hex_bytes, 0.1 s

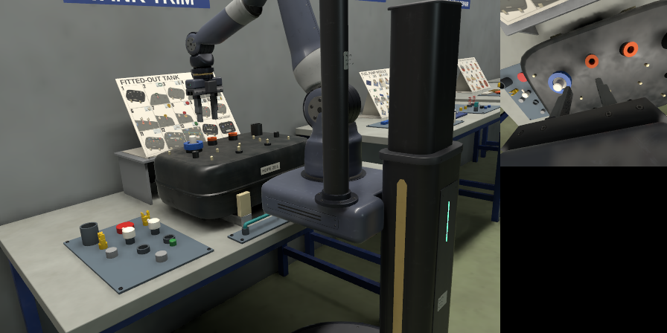R -148 163 1240, 0 100 1, 74 -1 67, 47. Base. Camera 447, -2 26 96, 100 7 0

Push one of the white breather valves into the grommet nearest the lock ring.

7C16E482E800800800937800800800
